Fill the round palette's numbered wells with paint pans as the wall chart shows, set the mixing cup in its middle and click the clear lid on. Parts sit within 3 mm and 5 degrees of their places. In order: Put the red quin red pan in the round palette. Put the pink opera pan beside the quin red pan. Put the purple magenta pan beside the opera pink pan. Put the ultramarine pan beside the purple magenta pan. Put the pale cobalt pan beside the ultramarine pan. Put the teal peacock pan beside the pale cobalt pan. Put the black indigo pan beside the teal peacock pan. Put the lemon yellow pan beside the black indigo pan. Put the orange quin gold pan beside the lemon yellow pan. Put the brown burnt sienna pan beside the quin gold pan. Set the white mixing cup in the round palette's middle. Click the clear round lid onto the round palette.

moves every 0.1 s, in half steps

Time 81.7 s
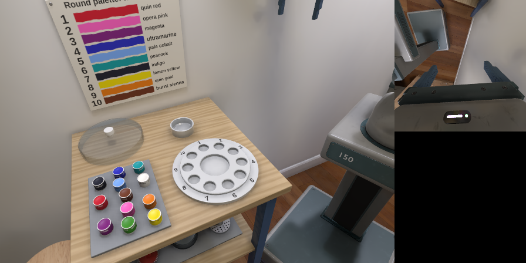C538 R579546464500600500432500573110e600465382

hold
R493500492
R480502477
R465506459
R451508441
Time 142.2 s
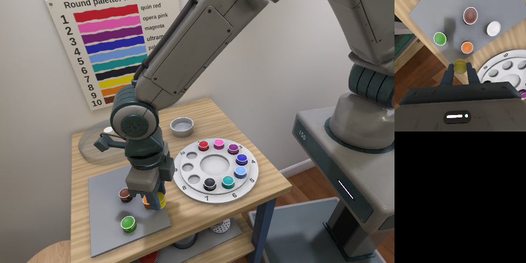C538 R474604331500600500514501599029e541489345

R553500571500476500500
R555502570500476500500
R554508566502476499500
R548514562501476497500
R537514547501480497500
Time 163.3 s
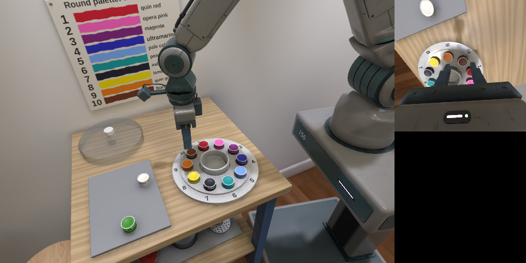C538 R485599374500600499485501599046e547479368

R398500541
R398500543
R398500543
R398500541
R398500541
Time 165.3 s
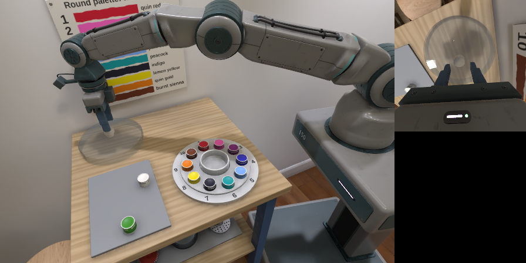C538 R424602398500600500485500599046e510531384

R492508494
R497522497
R498532501
R500534500
R500530500
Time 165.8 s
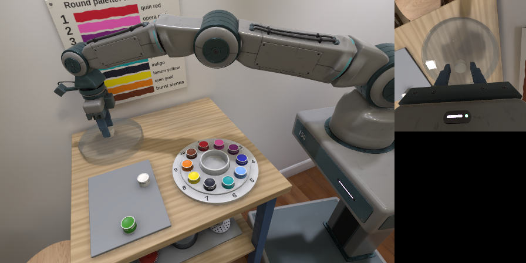C538 R423608397500600500485500599046e509536384

R500518500
R500506500
hold
R500498500500500500472
hold
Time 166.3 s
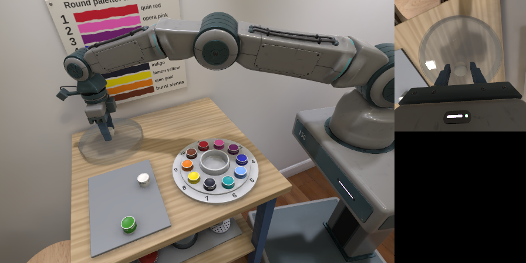C538 R423610397500600500485500599037e509536384

hold
hold
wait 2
R500478500
R500456500
R500440500
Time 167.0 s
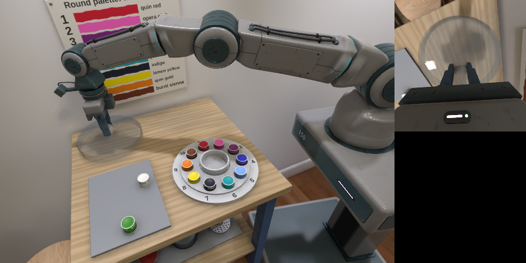C538 R423606397500600500485500599029e509535384

R504442499
R517460494
R538482487
R560494478
R581496471
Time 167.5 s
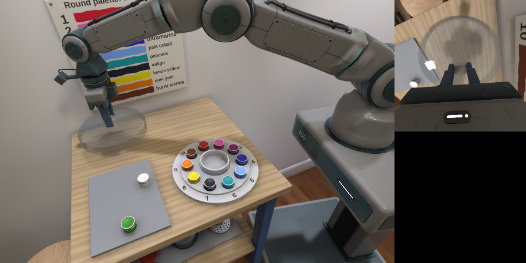C538 R430597395500600500485500599029e515517381

R594498466
R602500464
R604502463
R606500463
R606500463
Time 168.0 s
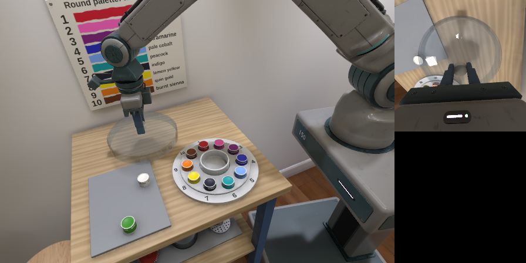C538 R457597385500600500485500599029e532492374

R603500461
R603500461
R601500462
R602500464
R602500464497500499500
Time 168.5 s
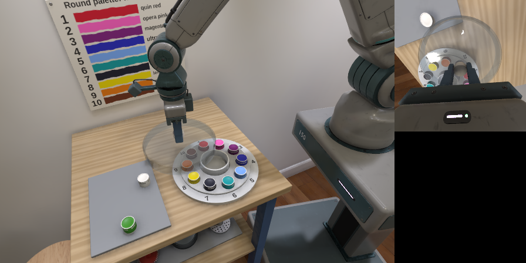C538 R485597374500600500485500599029e549478369

R598502465
R589506468
R567510473
R545512483
R523508492
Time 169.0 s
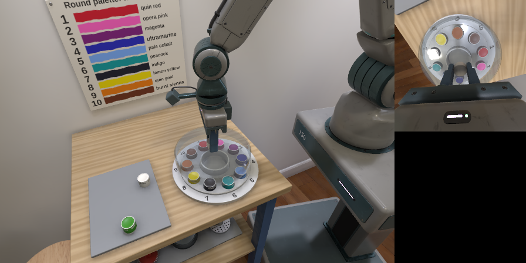C538 R505599366500600499485501599029e560471367

hold
hold
hold
R499518498
R499536496
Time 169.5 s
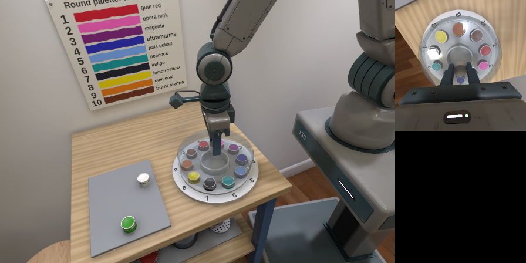C538 R506602366500600499485501599029e559472367

R499536496
R500524500
R501520502
R500524500
R500530500500500500500
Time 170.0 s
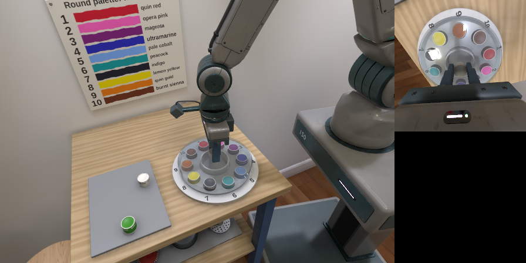C538 R506607365500600500485500599029e554474366

R503536501
R503538501
hold
R503538501
hold
R503534501
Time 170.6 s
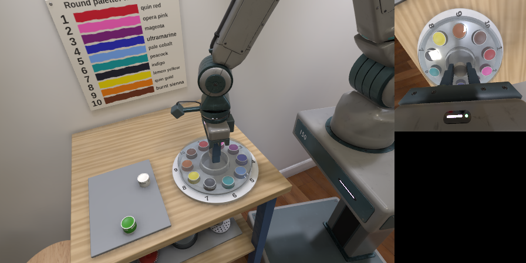C538 R506607365499600499485500599029e554475366

R503520501
R503506501e497502491
R503500501
R503496501
R503494501
hold
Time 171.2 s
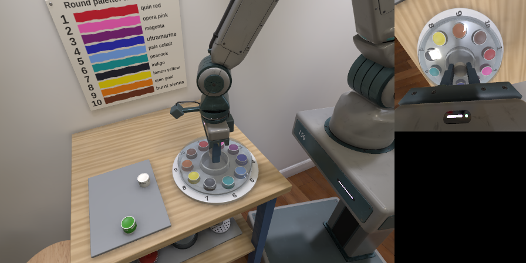C538 R506607365500600499485500599029e555474365

hold
R503494501500500500524
hold
hold
hold
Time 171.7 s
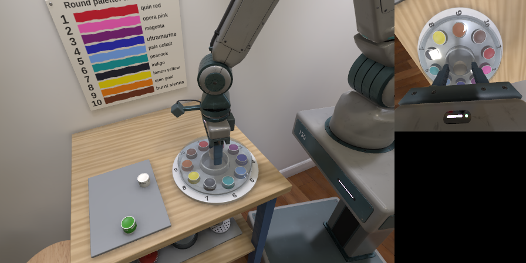C538 R506607366500600499485500599053e555474365

R498486501
R500460500
R504432501
R509414501
R518408503
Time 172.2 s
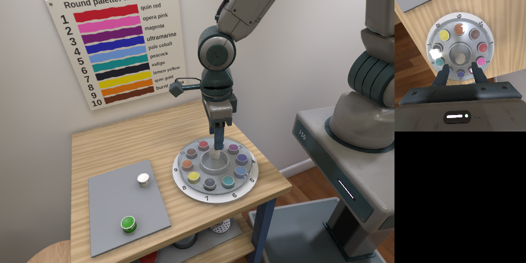C538 R507591366499600499485500599053e566469367

R527416504
R529436505
R523460505
R513480502
R506492500
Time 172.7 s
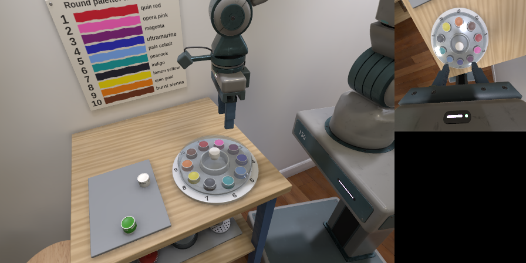C538 R513578367499600500485500599053e582464370

hold
hold
hold
hold
hold
